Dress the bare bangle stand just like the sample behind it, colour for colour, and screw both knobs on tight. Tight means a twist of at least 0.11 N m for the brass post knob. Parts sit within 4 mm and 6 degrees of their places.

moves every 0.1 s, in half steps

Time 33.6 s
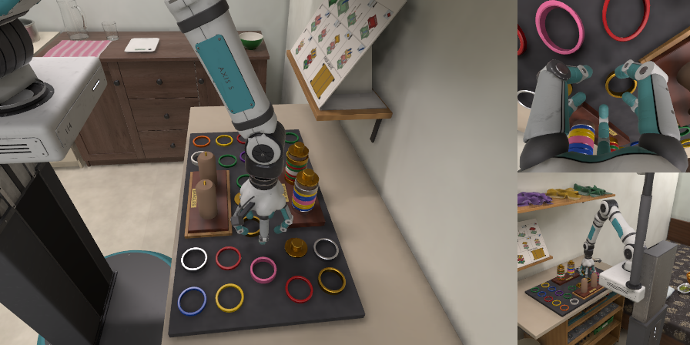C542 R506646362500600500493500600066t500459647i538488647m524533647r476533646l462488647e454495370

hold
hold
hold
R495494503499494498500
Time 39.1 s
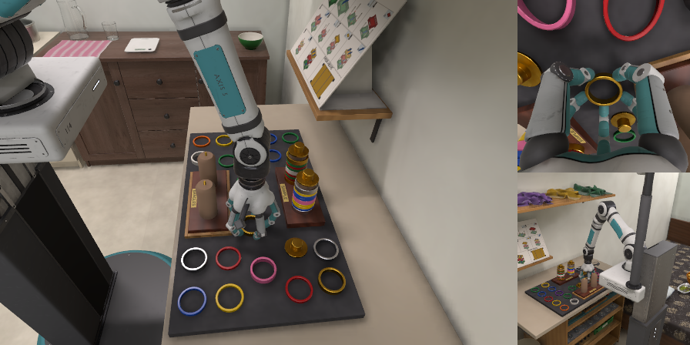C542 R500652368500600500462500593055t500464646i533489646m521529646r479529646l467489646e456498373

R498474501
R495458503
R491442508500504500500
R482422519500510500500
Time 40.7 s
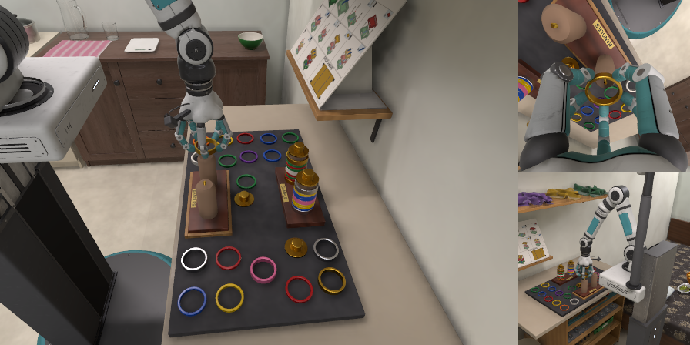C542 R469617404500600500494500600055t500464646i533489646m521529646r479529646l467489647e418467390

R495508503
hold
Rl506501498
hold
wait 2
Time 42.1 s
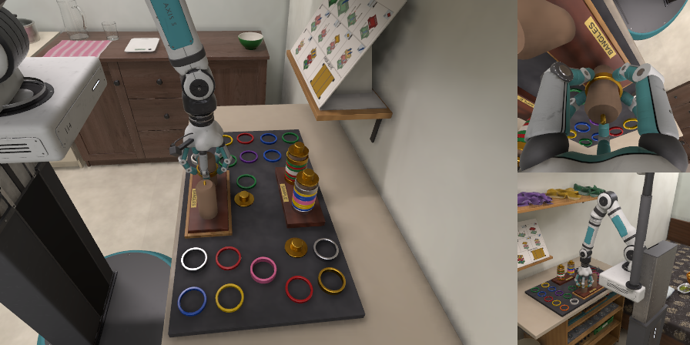C542 R469638404500600500494500600055t500464646i533489646m521529646r479529646l467489646e437479395

R496540498t500501500i499500500m499499500r501499500l502500500
R498522497t500499500i501500500m500501500r500501500l499500500
R499508498
Rt500499500i501500500m501501500r499501500l499500500
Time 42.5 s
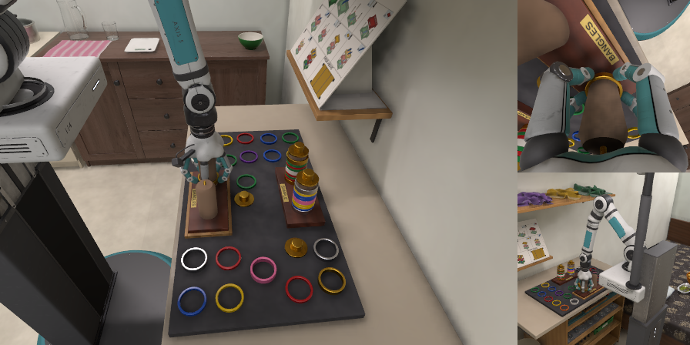C542 R469644404500600500494500600058t500463647i535489646m522530646r479530646l466489647e442484396

Rt500499500m501501500r499501500
Rt500497500i503499500m502502500r498502500l497499500
hold
Rl496499500
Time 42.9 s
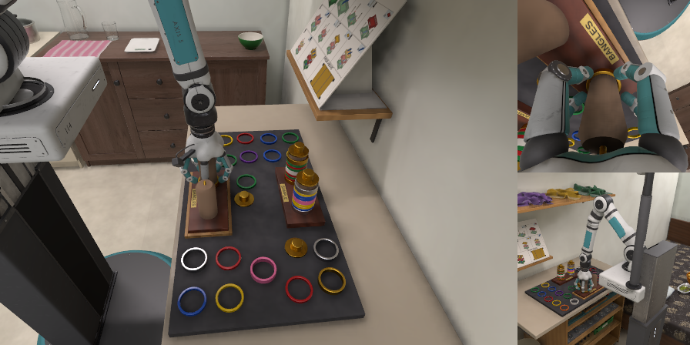C542 R469644404500600500494500600062t500460647i536488646m523531646r477532646l464488647e442483397

R498494497t500499500i502499500m501501500r499501500
R498478497t500499500m500501500
R499456498
R497426499m500501500
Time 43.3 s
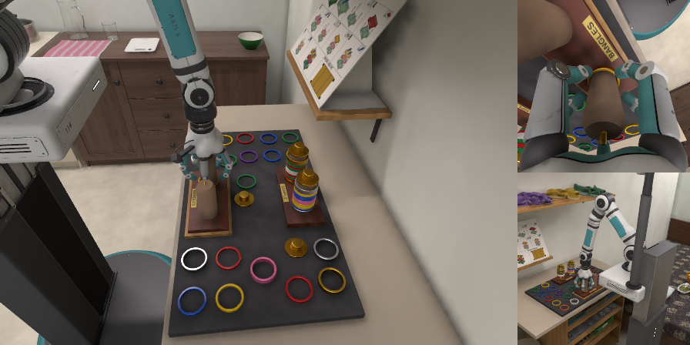C542 R469639404500600500494500600065t500459647i538488646m524532646r476533646l461488647e438480395

R498404497500502500500
R502398484500508500500
R508406466498514501500
R519428437498522501500
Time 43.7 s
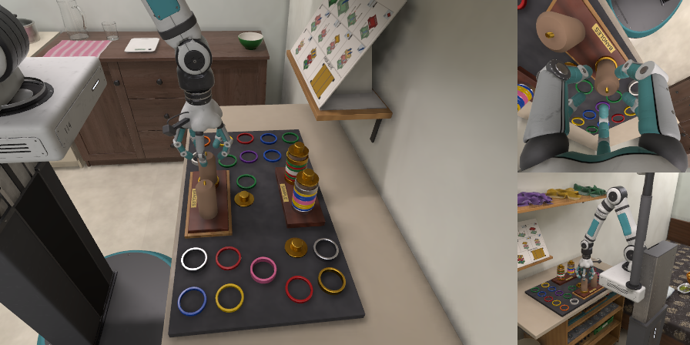C542 R470618400501600500499500600065t500459647i538488646m524533646r476533646l461488647e420467389

R525452414501530502500
R529478402501534502500
R531500398500534500500
R531518398497532499500
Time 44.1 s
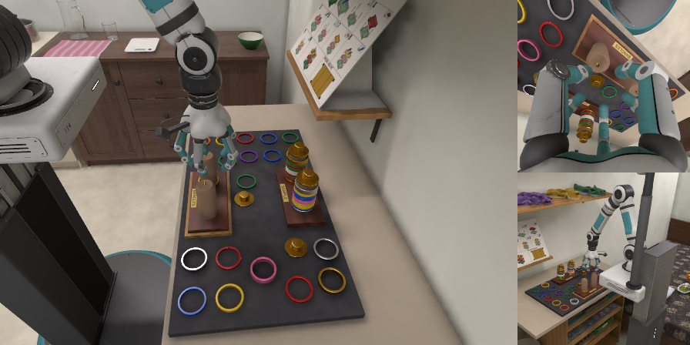C542 R476612380500600501524499597065t500459647i538488646m524533646r476533646l461488647e418466380

R528530400497532499500
R528542405499534498500
R526552409499534498500
R523564418498532501500
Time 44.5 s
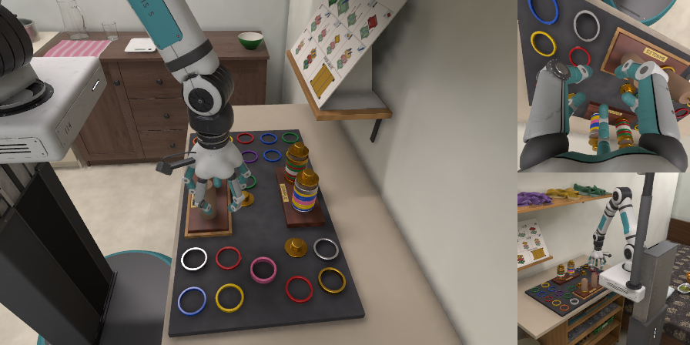C542 R483621359500600500547500588065t500459647i538487646m524533646r476533646l461488647e429472370

R519572427498532501500
R516578444499530498500
R511576462499526498500
R505560478499516498500
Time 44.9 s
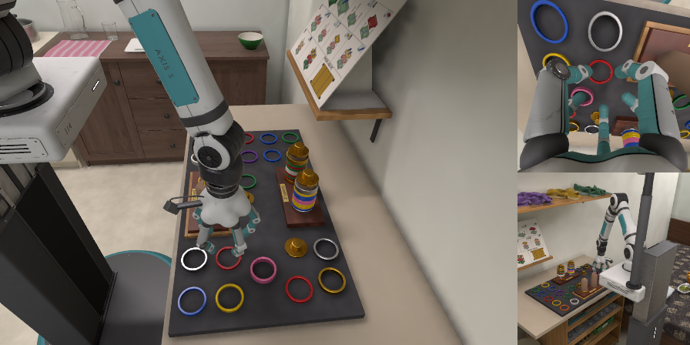C542 R486638346499600501566500575065t500459647i538487646m524533646r476533646l461488647e442485361

R502538492
R499520498
R497510499
R497504499
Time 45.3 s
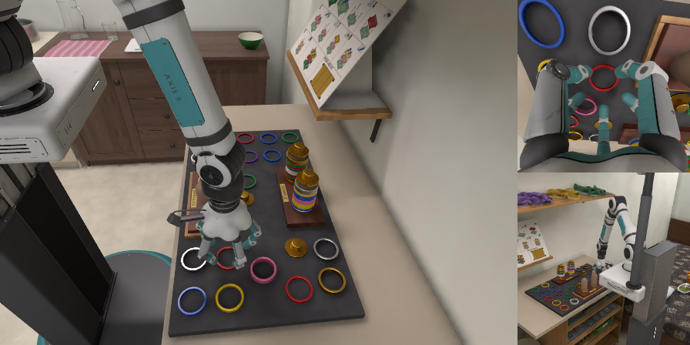C542 R487644345500600500568500574065t500459647i538487646m524533646r476533646l461488647e446489359

hold
hold
hold
R498514501
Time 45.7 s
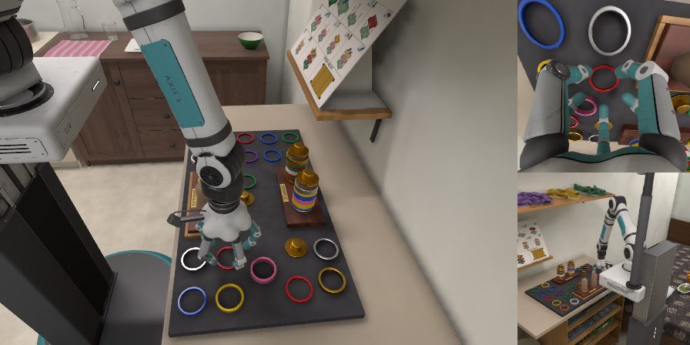C542 R487645345500600500568500574065t500459647i538487646m524533646r476533646l461488647e446489359

R498530501t500502500i499500500m500499500r501499500l502500500
R498532501m499499500
R498526501t500503499i497501499m498498499r502497499l504501499
R497522499t500502500i498501500m499498500r501499500l502500500
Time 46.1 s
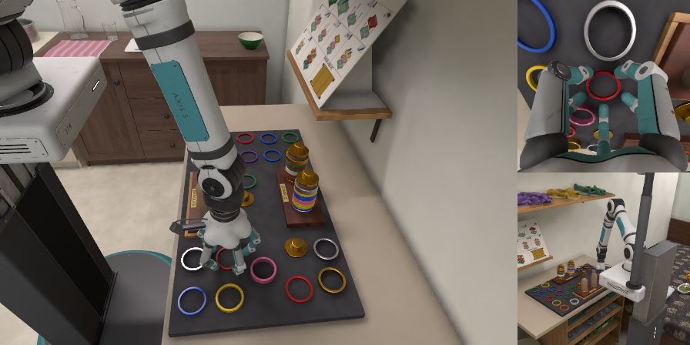C542 R487652345500600500568500574061t500461646i537488646m523532646r478531646l464488646e450494358

R499518498t500502499i498501499m499498499r501498499l503501499
Rt500502500i499501500m499499500
Rt500499501i501500501m501501501r499501501l499500501
Rt500501500i498500500m499499500r501499500l502501500
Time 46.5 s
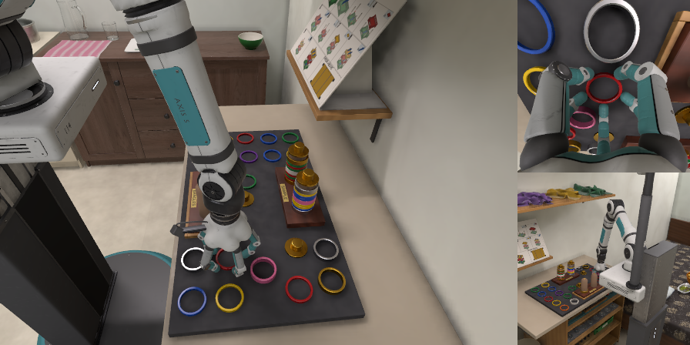C542 R487653345500600500568500574059t500463646i536489646m522531646r478531646l465488646e451496357

R498504501500500500500
Rt500502500r501498500
Ri498501500m499499500
Rt500501500r501499500l503501500
Rt500501500i497501500m499499500
Rm499499500r501498500
Rt500502500
Rm499499500
R497502499
R497500499
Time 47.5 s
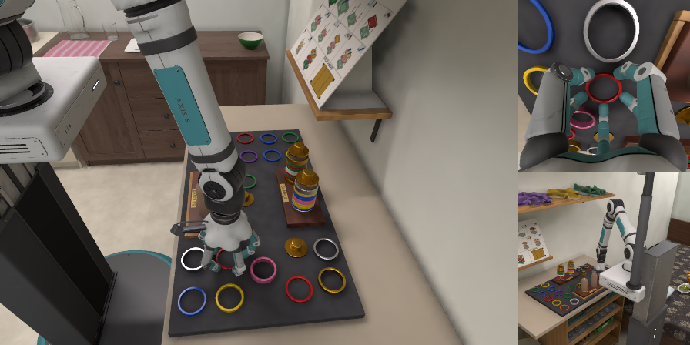C542 R487653345500600500568500574056t500464647i536488646m521529646r479529646l466489646e451496358

Rt500502499i497501499l503501499
hold
hold
hold
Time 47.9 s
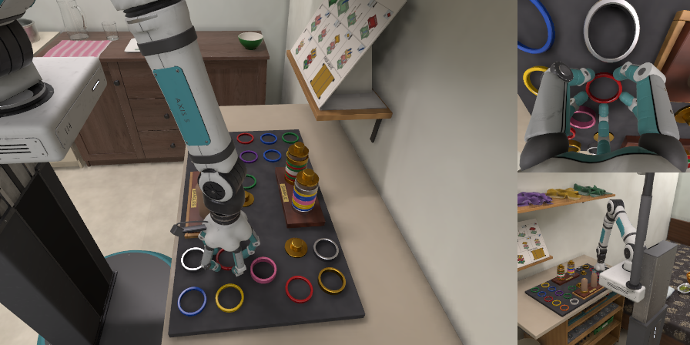C542 R487653345500600500568500574056t500464646i535489646m521529646r479529646l466489646e451496358

Rm499498500r501498500
R497498502
R497494502
R497486499
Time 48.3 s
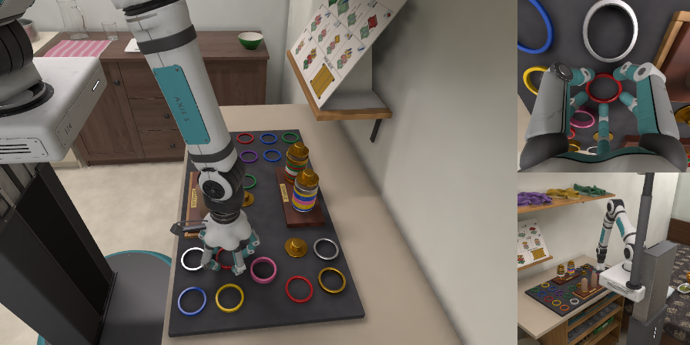C542 R487652345500600500568500574055t500464646i535489646m521529646r479529647l466489646e451495358

R497478499
R497468502
R497452509
R492432520
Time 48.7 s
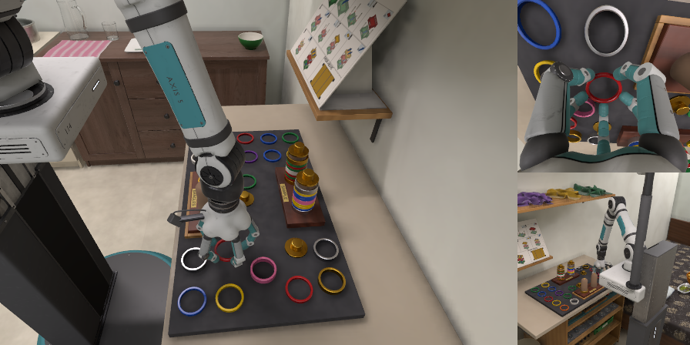C542 R486643347500600500568500574055t500464646i535489646m521529646r479529647l466489646e447490359

R488414532
R485408546
R481414558
R479424569t500501500i498501500r502498499
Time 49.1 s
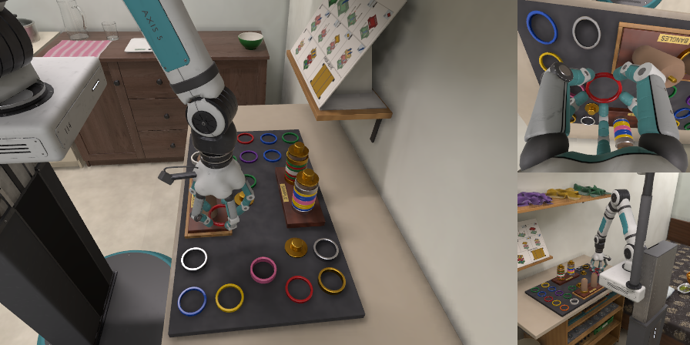C542 R483624358500600499568500574055t500464646i535489646m521529646r479529647l466489646e433476368

R475434579
R472448588
R469462595m498498499l502502500
R468478597
